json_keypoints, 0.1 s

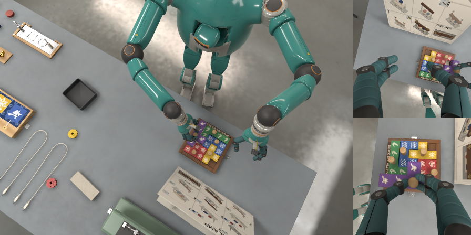R 580 31 116, 11 48 -87, 98 -22 0, 11, tips 0 -13 145, 12 14 146, -12 15 146. L 642 240 277, 38 0 -92, -11 -99 -5, 59, tips 0 39 145, 12 -38 146, -12 -38 146. Base. Camera 846 4 1283, -27 -6 -96, -23 97 0
{"right": {"points": [566.2, -26.8, 220.3, 564.3, 34.3, 115.8, 594.7, 27.5, 116.0], "thumb": [0.0, -13.5, 144.7], "index": [11.5, 14.0, 146.0], "middle": [-11.5, 15.4, 146.2]}, "left": {"points": [596.2, 239.4, 387.8, 637.7, 200.1, 275.1, 646.2, 279.0, 278.6], "thumb": [0.0, 38.8, 145.2], "index": [11.5, -37.6, 146.4], "middle": [-11.5, -37.8, 146.5]}, "base": [0.0, 0.0, 0.000]}

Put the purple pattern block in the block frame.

{"right": {"points": [566.6, -26.5, 217.6, 569.5, 33.3, 113.1, 589.6, 28.9, 113.2], "thumb": [0.0, 13.6, 129.7], "index": [11.5, -8.8, 135.2], "middle": [-11.5, -8.5, 135.2]}, "left": {"points": [596.1, 239.1, 388.2, 637.6, 199.6, 275.4, 646.1, 278.7, 279.0], "thumb": [0.0, 39.1, 145.3], "index": [11.5, -37.9, 146.4], "middle": [-11.5, -38.1, 146.5]}, "base": [0.0, -0.1, 0.000]}
